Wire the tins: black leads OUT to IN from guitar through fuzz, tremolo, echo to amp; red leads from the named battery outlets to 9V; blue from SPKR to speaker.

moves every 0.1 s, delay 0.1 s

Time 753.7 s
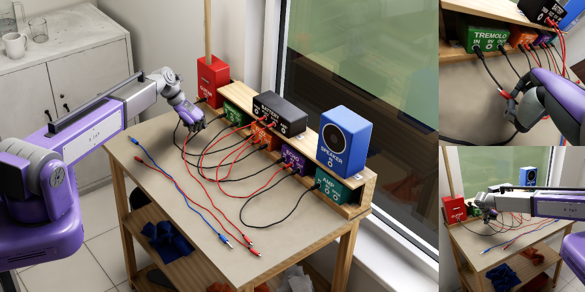C538 R477793656496599513589509456000t518537605i519555604m507533570r492529564l483531557e442737636

R515494497500519501500
R515495497500520502500
R514496498500519502500
R513499501501518501500
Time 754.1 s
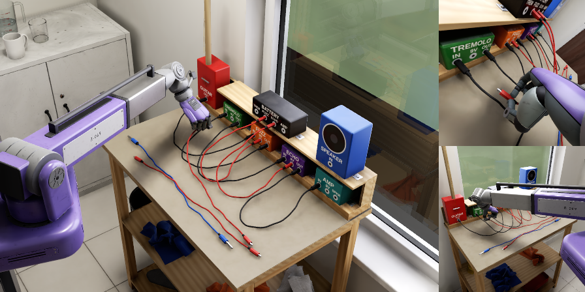C538 R483791655498599514575511435000t518537605i519555604m507533570r492529564l483531557e450735641

R511501504501515500500
R511504505500510500500
R510505505500505501500
R507503504
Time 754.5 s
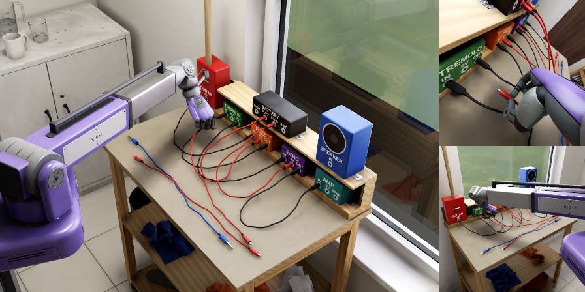C538 R488791657500599515559513420000t518537605i519555604m507533570r492529564l483531557e457736646

hold
R500499499
hold
hold
R504500502501498498500
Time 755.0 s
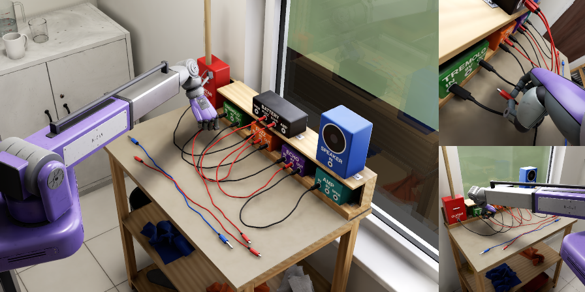C538 R490793658499599516558513420000t518537605i519555604m507533570r492529564l483531557e459737648

R508501505502496497500
R513501508502496498500
R515501510501496498500
R516500511501497498500
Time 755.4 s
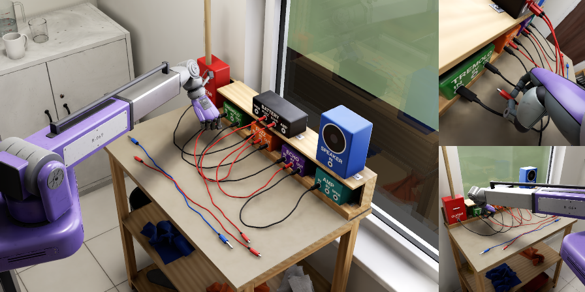C538 R493793660501598517562513422000t518537605i519555604m507533570r492529564l483531557e460737648

R515500510501497498500
R514500509502498499500
R512500507
R508499505501499499500
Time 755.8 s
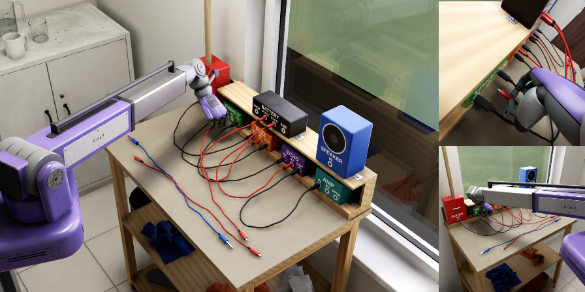C538 R500794665502598519565513425000t518537605i519555604m507533570r492529564l483531557e465738652

R506498503
R505498502
R505499502
hold
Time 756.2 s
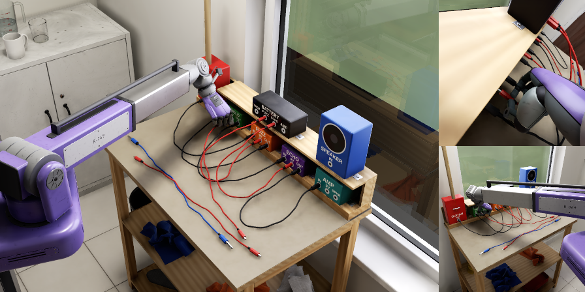C538 R503794667503598519566513426000t518537605i519555604m507533570r492529564l483531557e467738653

R501499500
hold
hold
R502499501500503501500
R503499502499506501500
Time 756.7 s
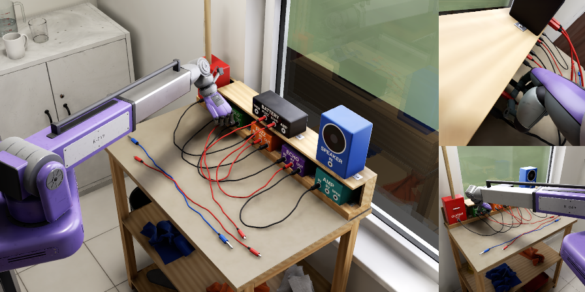C538 R504794667503598519566513426000t518537605i519555604m507533570r492529564l483531557e468738654

R505499503499507501500
R506499504500508501500
R507499504500506500500
R507499504500503500500
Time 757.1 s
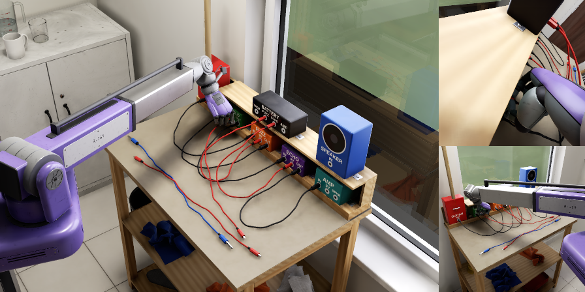C538 R505794668503598518558513420000t516537605i519555604m507533570r492529564l483531557e471738658

R506500504i507477477
R506500504
R506500504
hold
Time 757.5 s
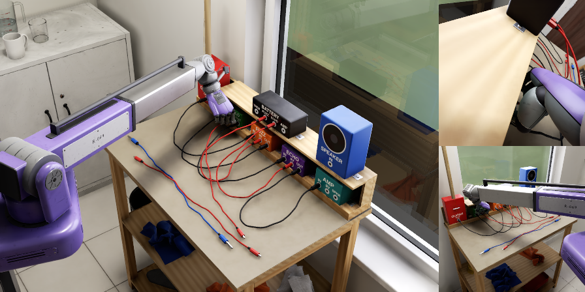C538 R506794669504598518556513418000t515537605i519555604m507533570r492529564l483531557e472738659

hold
R505500503t503513491i503486490r500500499
R504500502t501500500i500499500r500500501l501500500
R503500501t500499500i500501500r499500500l499500500
R501500500r500500499l499500500
R500501498t501499500i500501500r500500499l501500500
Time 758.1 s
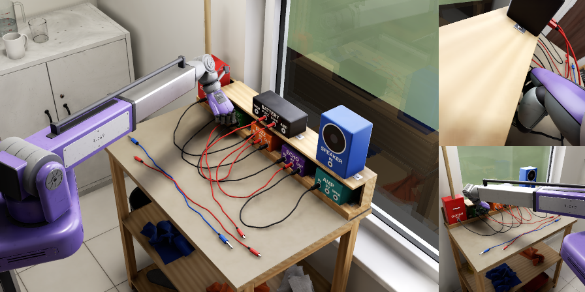C538 R506793669504598519556513418000t513537605i519557605m507533570r492529565l482531557e472738659

R498500497t501498499i500501500l501500500
R496499496t501494501i499505501m500500501r500500501l501500501
R494497496t501491499i498509501m500502505r499501505l500499505
R493494495t502491500i499508501m500501510r499501506l500500509
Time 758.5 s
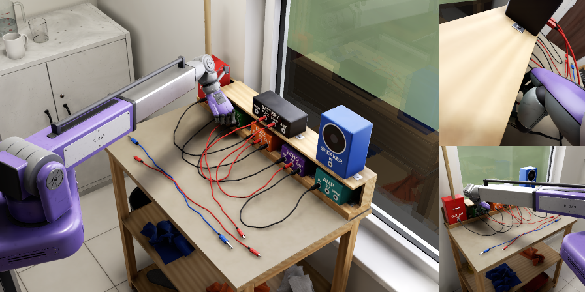C538 R505793668504598519556513418000t515533605i519559605m507533571r492529565l483531557e472738658

R492490494t503498499i500504500m500501506l500500506
R489485491500502500500t502500500i500501500m499502509r500501503l500502509
R486480487499504500500t501503499m499502507r500501503
R489472480499508501500m499502507r500501503
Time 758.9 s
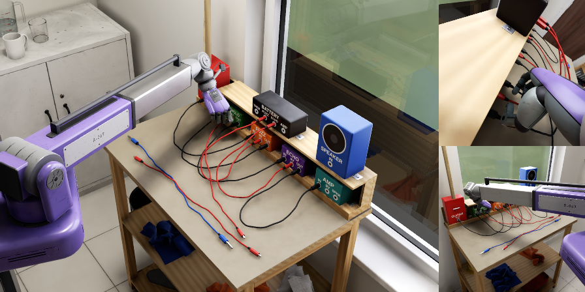C538 R501789666504598518555513417007t517528604i518565605m507535581r492530572l482531566e469735656

R494464473499512501500i500499500m500501504r500501503
R500460467500515501500t500501500r500500502l500501502
R502460463499517501500r500500502
R503468457499519501500
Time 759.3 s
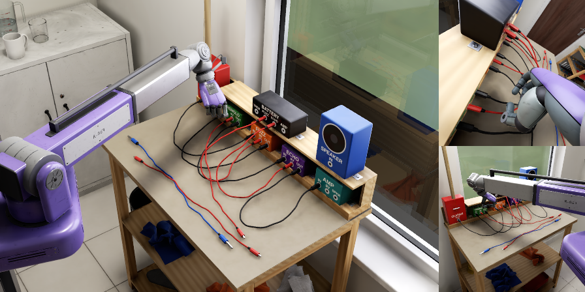C538 R500775654506598517540513409005t517530604i518565605m506536586r492531576l481532569e468723650

R505477453499520501500r500500501
R505487447501520500500l501500501
R506494445502519499500
R506498444502518499500
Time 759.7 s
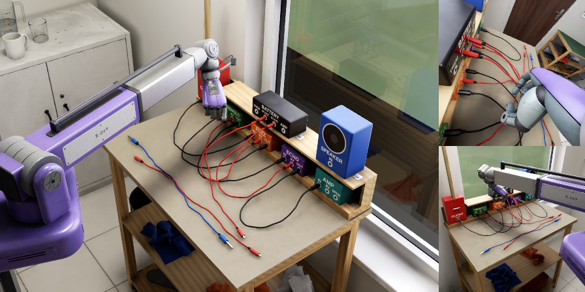C538 R502767635510598515513514402005t517530604i518565605m506536586r492531578l482532570e473715636

R506499444502518499500
R505499444503518499500
R505499444503519499500
R506499444503519499500
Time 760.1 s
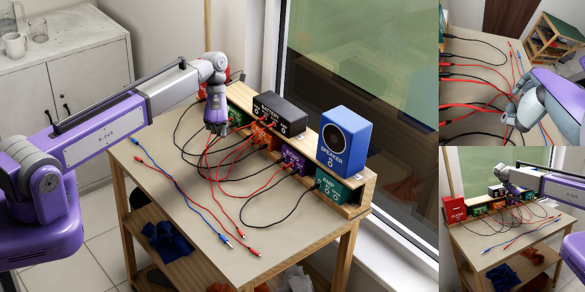C538 R504767612516597516488518402005t517530604i518565605m506536586r492531578l482532571e478714616

R506499444502518499500
R506499444502518499500
R505499445502518499500
R505500445502518499500
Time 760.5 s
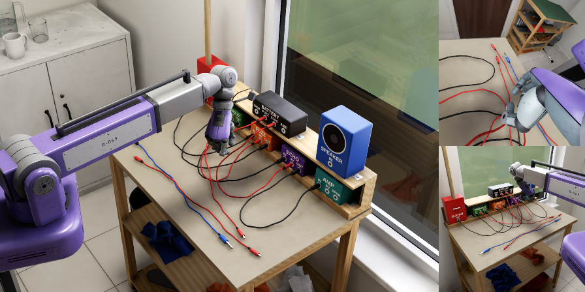C538 R507767590521596516464523410005t517530604i518565605m506536586r492531578l482532571e483713595

R506500445502518500500
R506504445502518501500
R506510447501518501500
R505521454500518502500
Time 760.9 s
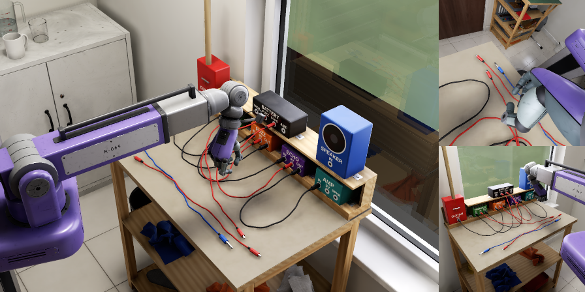C538 R510768568524596513442525423005t517530604i518565605m506536586r492531578l482532571e488714575

R505532461500519503500
R504541468500518504500
R503545471500517506500
R503541476499514507500
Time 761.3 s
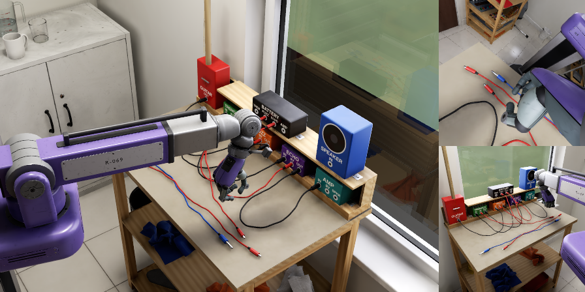C538 R512782552522597507423522440005t517530604i518565605m506536586r492531578l482532571e496724560

R503536480498512508500
R503527485498508508500
R503520489498504506500
R502510494499501503500
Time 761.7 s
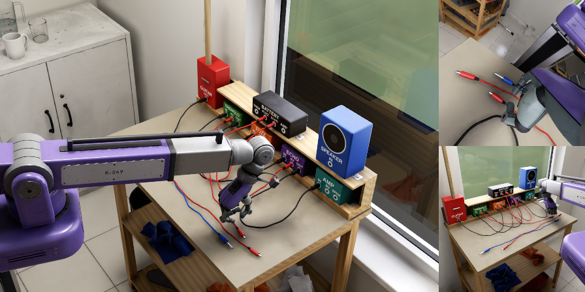C538 R513796545512599502413512452005t517530604i518565605m506536586r492532578l482532571e505738553

hold
R499499499500500500500
hold
hold
R500502500499494502500
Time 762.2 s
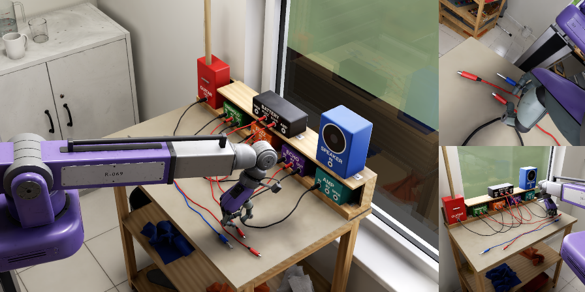C538 R513798544511599501413510453005t517530604i518565605m506536586r492532578l482532571e507741552

R499506500498489504500
R500509499498491504500
R502510496
R502511496
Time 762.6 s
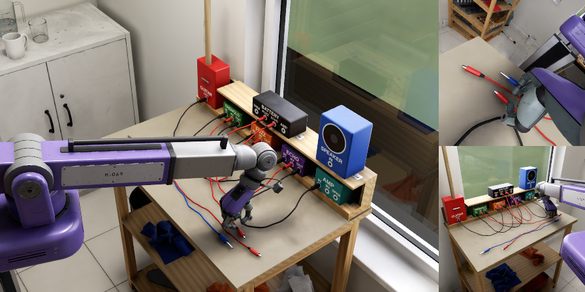C538 R513801544506600500418505443005t517530604i518565605m506536586r492532578l482532571e507744555

R501512497
R500510498
R500508499
hold
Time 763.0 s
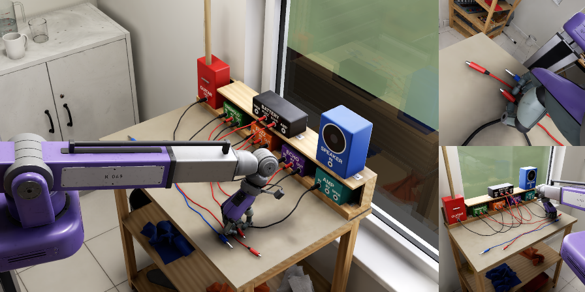C538 R514805543506600500418505443005t517530604i518565605m506536586r492532578l482532571e508748554

Ri500501500
Rt500502500i500499500
R500502499t500505500i500496500
hold
Rt500504500i500496500
